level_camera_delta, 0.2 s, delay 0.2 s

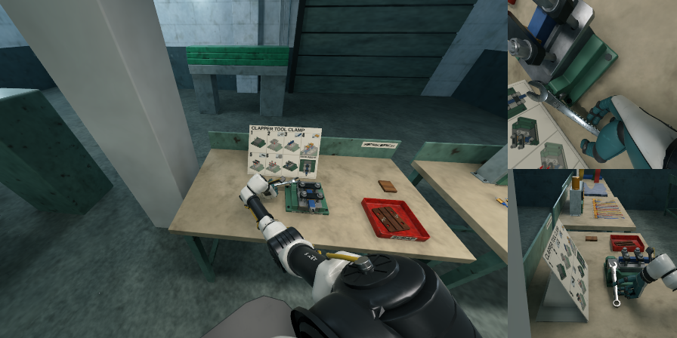R 104 671 655, 20 33 92, 33 86 -38, 35, tips 16 22 124, 24 72 126, 7 72 125, -10 40 67, -22 39 59. Base. Camera 1568, 0 65 76, 100 0 0

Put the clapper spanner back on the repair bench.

R496494484500500500499t500501500i500500500m500500500r500500500l500500500 B500500500
